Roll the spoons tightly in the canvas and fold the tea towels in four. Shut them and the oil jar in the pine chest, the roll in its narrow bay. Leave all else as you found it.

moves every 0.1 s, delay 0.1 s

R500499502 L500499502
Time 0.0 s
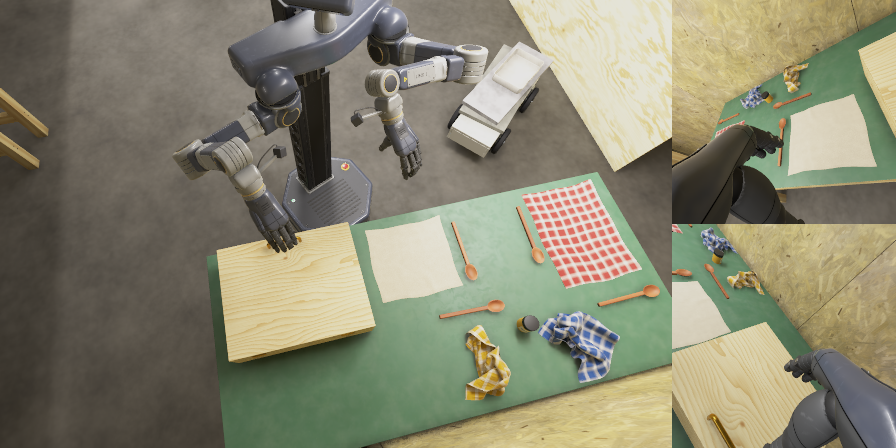C567 R465721338500600500561500420096t515488623i521606624m504606625r487607622l472604602e400720390 L545728393500600500439500580096t515512623i521394624m504394625r487393622l472396602e595693452

R500497502 L500497502
R500492502e501492499 L500492502e500493500
R501484502e501485499 L500485502e500485500
R501478502e501479499 L501478502e500480500
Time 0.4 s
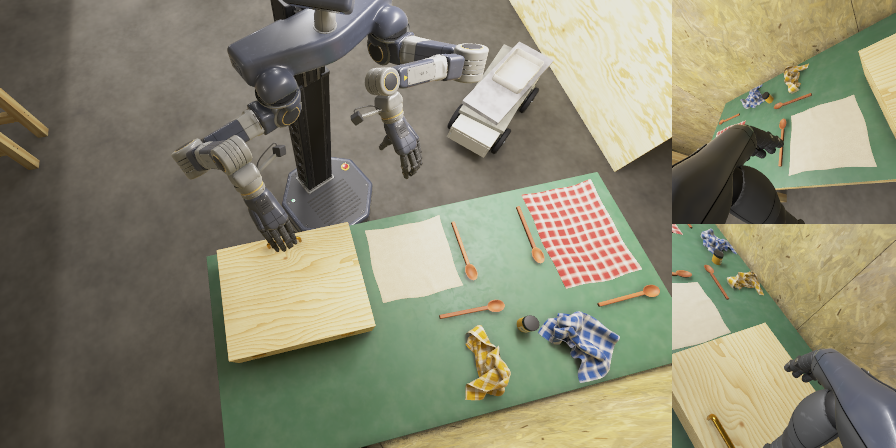C567 R465717338500600500561500420096t515488623i521606624m504606625r487607622l472604602e400717390 L545724393500600500439500580096t515512623i521394624m504394625r487393622l472396602e595690453

R500473502e502476498 L501474502e499478500
R500475502e501478498 L500476501e499479499
R500479501e501480499 L500479501e500480499
R500479501e500480500 L500479501e500480500
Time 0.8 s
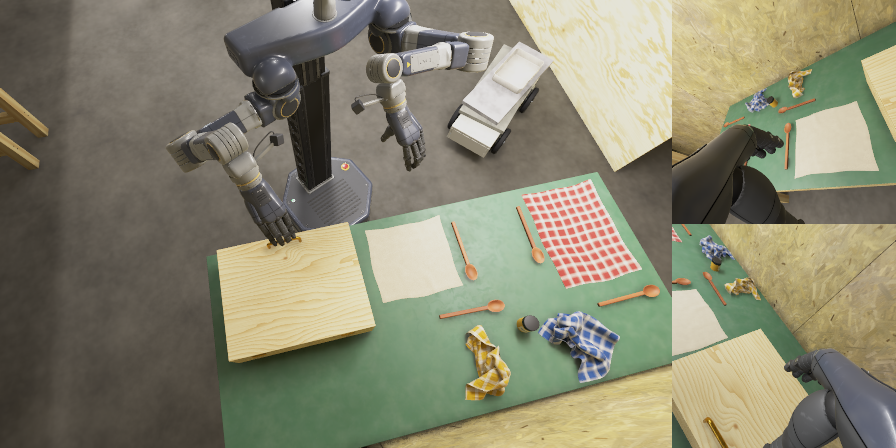C567 R465708338500600500561500420096t515488623i521606624m504606625r487607622l472604602e400709389 L545715393500600500439500580096t515512623i521394624m504394625r487393622l472396602e595682453

R500480502e500481500 L500481502e500482500
R500481502e500482500 L500482502e500483500
R500483502e500484500 L500483502e501483500
R500481502e501482499 L501481502e500482500
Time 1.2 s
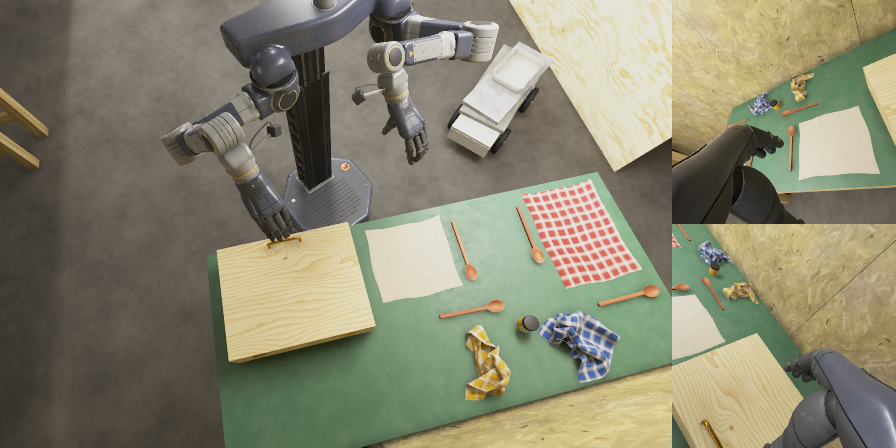C567 R465700338500600500561500420096t515488623i521606624m504606625r487607622l472604602e400701389 L545707393500600500439500580096t515512623i521394624m504394625r487393622l472396602e595674453

R500481502e501482499 L501482502e500483499
R501481502e500482500 L500482502e500482499
R501485502e499484501 L500485502e501482499
R500492502e499491501 L500491502e501488500
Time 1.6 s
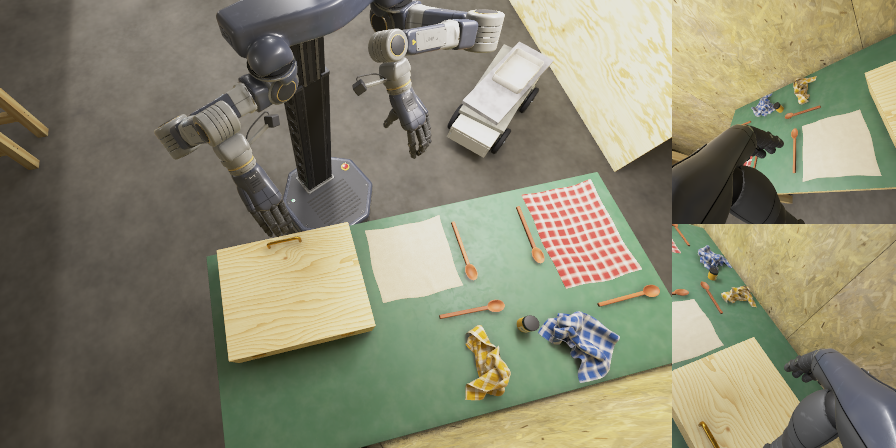C567 R465692338500600500561500420096t515488623i521606624m504606625r487607622l472604602e400693389 L545699393500600500439500579096t515512623i521394624m504394625r487393622l472396602e595666453

hold
R500499501
hold
hold
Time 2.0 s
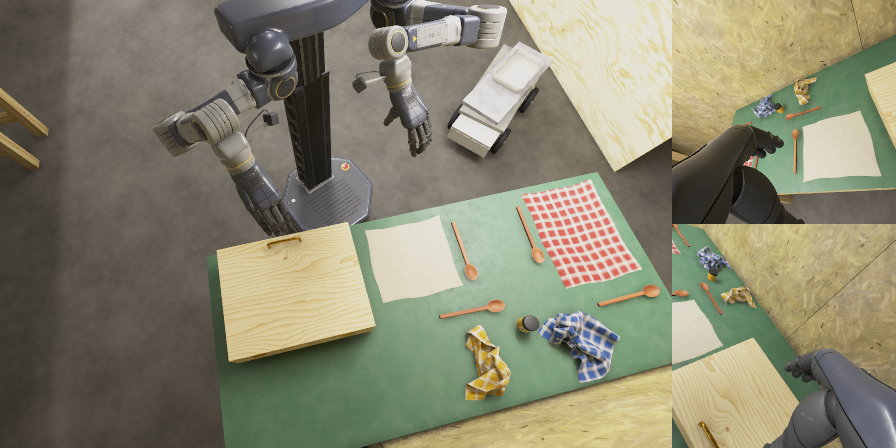C567 R465691338500600500561500420096t515488623i521606624m504606625r487607622l472604602e400691390 L545698393500600501439500580096t515512623i521394624m504394625r487393622l472396602e595663453

hold
B503499495
B509496483
B517491467
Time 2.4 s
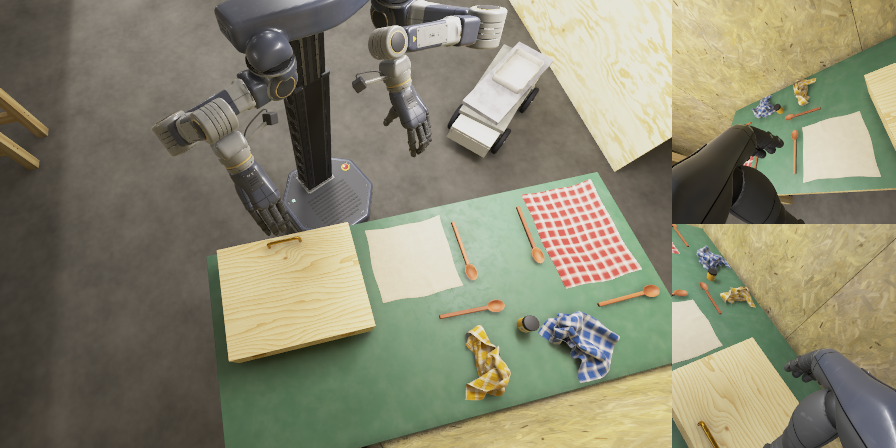C567 R464690338500600500560500420096t515488623i521606624m504606625r487607622l472604602e400691390 L544698392500600500440500580096t515512623i521394624m504394625r487393622l472396602e595663452

B525486452
B532483440
B535481433
B535481432
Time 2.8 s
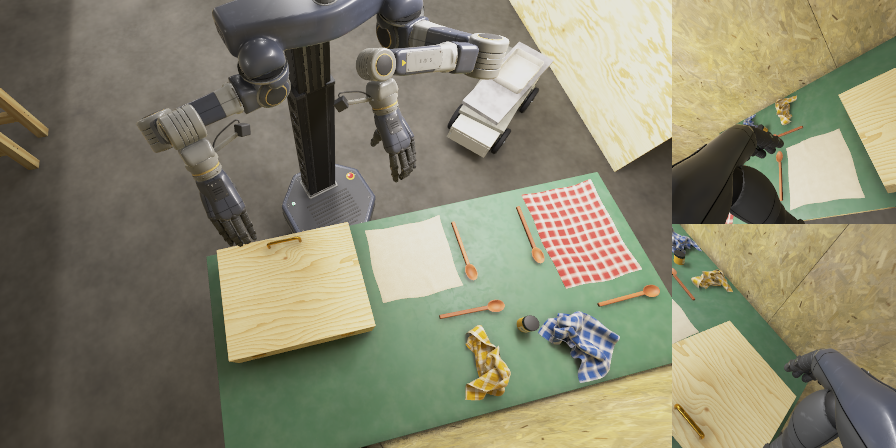C567 R440691328500600500544500410096t515488623i521606624m504606625r487607622l472604602e386690392 L528698367500600501456499590096t515512623i521394624m504394625r487393622l472396602e589663417

B534482435
B530484442
B524487453
B516491467
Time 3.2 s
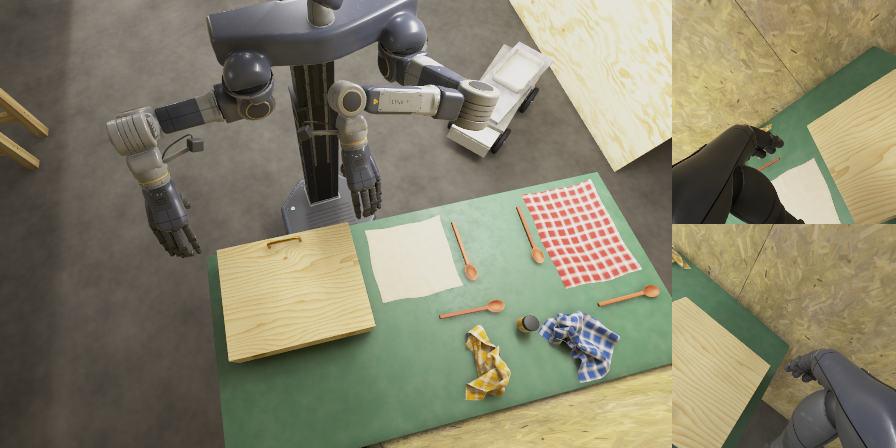C567 R416691325500600500529500404096t515488623i521606624m504606625r487607622l472604602e375691396 L510698349500600501471499596096t515512623i521394624m504394625r487393622l472396602e580663391

B508496484
hold
hold
hold
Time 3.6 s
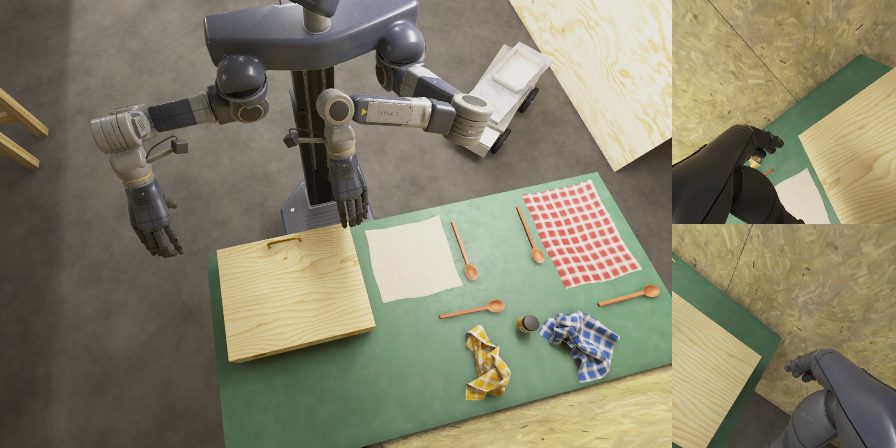C567 R410691325500600500525500403096t515488623i521606624m504606625r487607622l472604602e371690399 L505698345500600501475500597096t515512623i521394624m504394625r487393622l472396602e575663380

hold
hold
hold
hold
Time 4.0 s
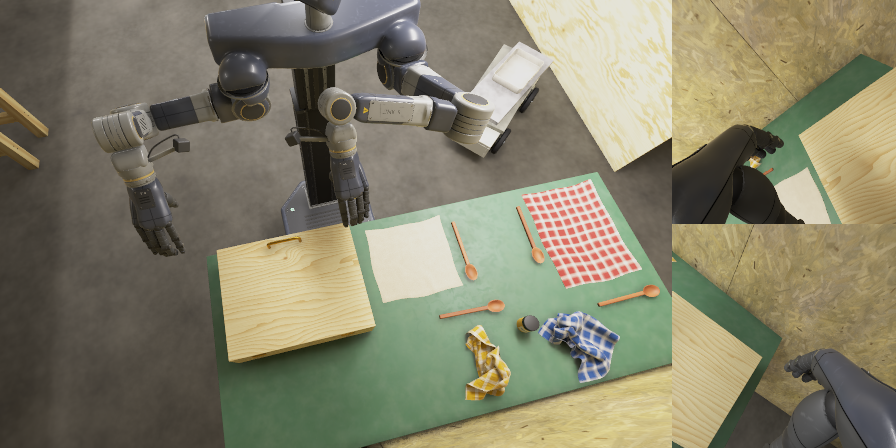C567 R411691325500600500525500403096t515488623i521606624m504606625r487607622l472604602e371690398 L505698345500600501475499597096t515512623i521394624m504394625r487393622l472396602e575663381

hold
R507503506499500500500t500501501i500499501m500498500r500498500l500499501 L509500506
R513508508t500510501i500490501m500490500r500490500l500493504 L517501509500499500500
R519514510498500500500t500511501i500487501m500488500r500488500l500492504 L525503511500498500500
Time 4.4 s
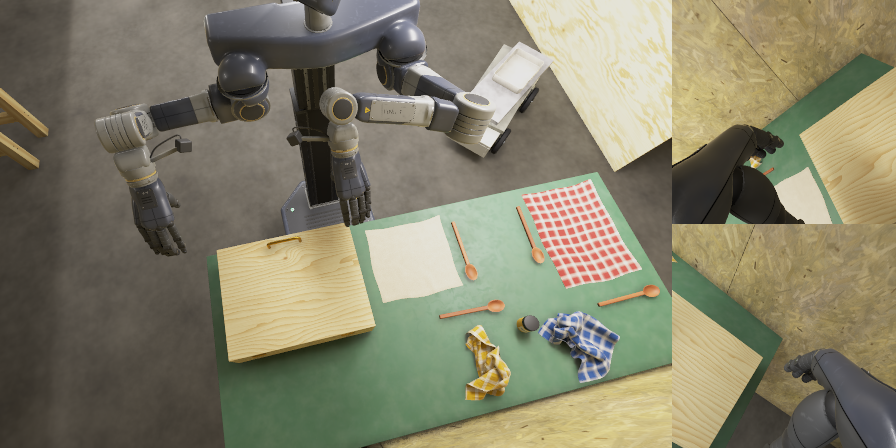C567 R413693326500600500525500403096t515491624i521602625m504603625r488603622l472602603e371692399 L509698346500600500474500597096t515512623i521394624m504394625r487393622l472396602e578664382

R524518512497500499500t500515501i500487500m500488500r500488500l501492504 L531504514500497500500
R526519514498501499500t500513500i500488500m500488500r500488500l501491504 L534504516500497500500e529505517
R525519514498501500500t500512500i500489500m500488500r500488500l500492503 L535504516500497500500e530505520
R525519515497500500500t500505500i500494500m500495500r500495500l500490502 L534504516500497500500e530503523
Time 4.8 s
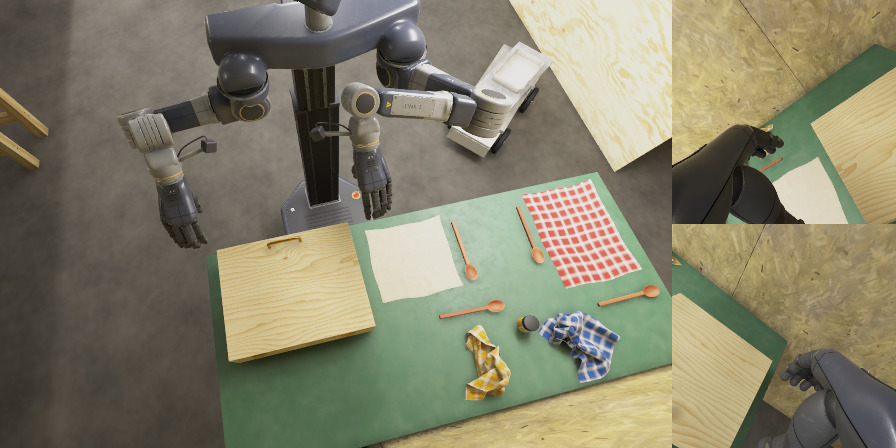C567 R422700330501600497524496403066t515506624i521587625m504589625r488589622l473592608e371697400 L521700351500600500471500596096t515512623i521394624m504394625r487393622l472396602e587665387

R525520514497500499500t500504500i500497500m500495500r500496500l500494501 L534504516500497500500e528509522
R525520514498500499500t500508500i500496500m500498500r500498500 L534504515500497500500e527514522
R526520514498500499500t500502500i500499500m500497500 L534504515500497500500e526515524
R526519513497500499500t500508500i500495500m500497500 L534504515500497500500e525512528
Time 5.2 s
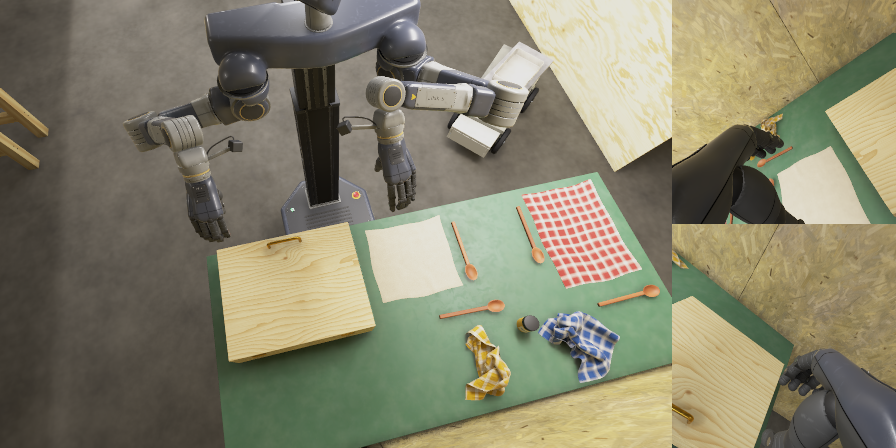C567 R433709336502600493524492403053t515514624i521581625m504583625r488583622l473585610e372704402 L535702358499600500466500594096t515512623i521394624m504394625r487393622l472396602e600669396

R525519514497501500500t500497500i500501500m500499500 L534504515500497500500
R525520514498501500500e502507495 L534504516500497500500
R525521513498500499500i500503500e503508495 L534504516500497500500e521514535
R523522512497500499500 L534505515501497499500e519509539
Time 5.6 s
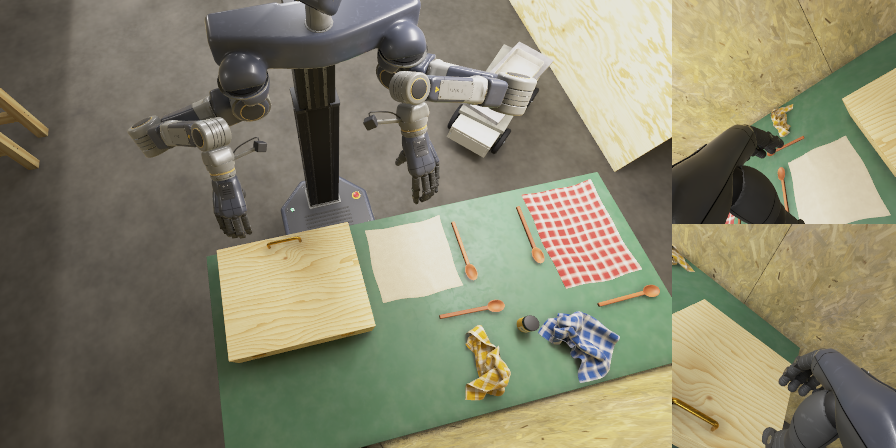C567 R445719342503599488523488403054t515512624i521581625m504581625r488583622l473585610e373709400 L552704365499600499462500592096t515512623i521394624m504394625r487393622l472396602e613677414

R521523511 L533505515501497499500e518503546
R519525508498500500500 L533504515500497500500e515498554
R518527507 L533503515e511495560
R516528506499500500500 L534504516500497500500e506499557
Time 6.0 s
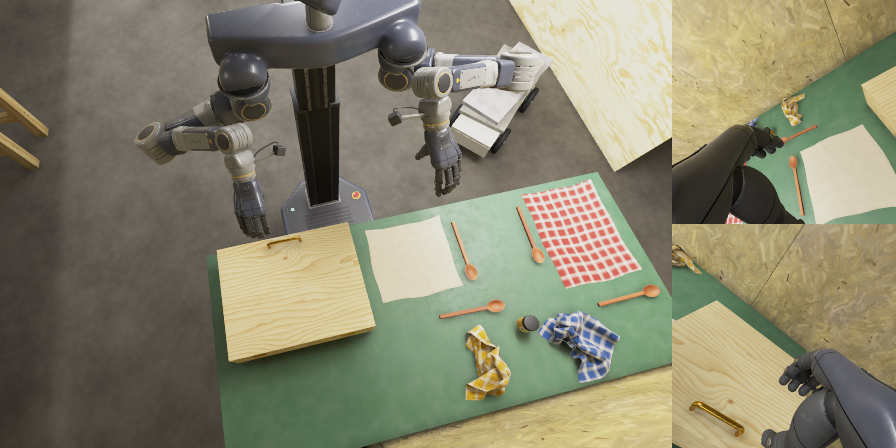C567 R454731345503599485523485404055t515512624i521582625m504582625r488583622l473585610e376715398 L567706371499600500458500591096t515512623i521394624m504394625r487393622l472396602e619677437

R515529505499500499500 L534504516500497500500e503511549
R515530505498500499500 L533504515500497500500e500518540
R514529504 L532504514500497500500
R511524503499500500500 L526503512
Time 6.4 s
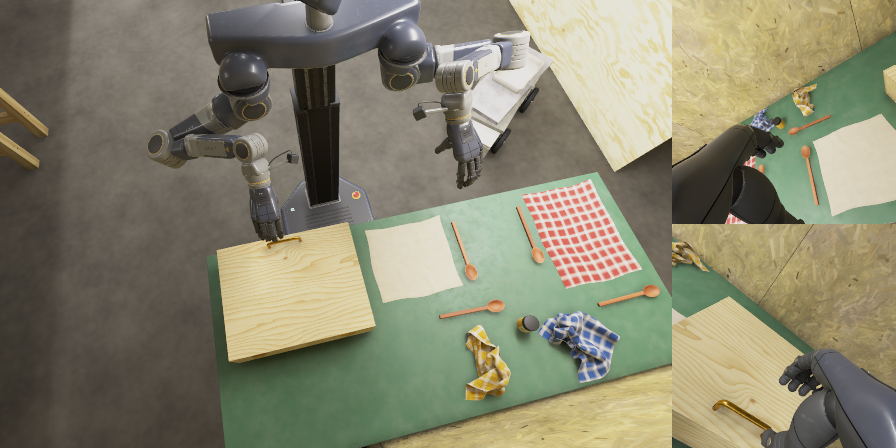C567 R461744347504599484523483404055t515512624i521582625m504582625r488583622l473585610e380723399 L581708377499600500454500589096t515512623i521394624m504394625r487393622l472396602e619684456

R508517503 L518502509500498499500
R504508502 L509501505
L502500502
hold
